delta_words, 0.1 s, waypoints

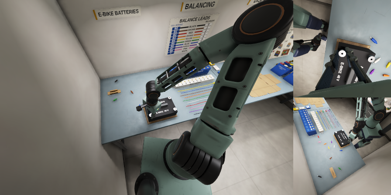R 29 646 290, 0 100 0, -69 0 72, 23. Base. Camera 751, 0 83 56, 100 0 0

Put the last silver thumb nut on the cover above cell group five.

R left 1 away 1 cw 15 close 13 B500500500
